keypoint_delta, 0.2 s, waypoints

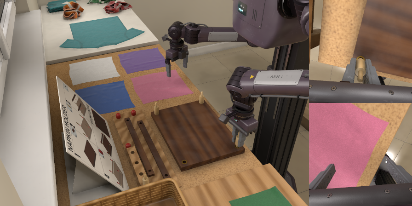R 74 752 1330, 0 100 0, 72 0 69, 110. L 261 761 807, 0 100 0, -48 0 88, 19. Base. Camera 814, -3 58 81, 100 5 0

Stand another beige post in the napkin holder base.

R501500500499499501499499501 L500489501491499516510499482 B500500500
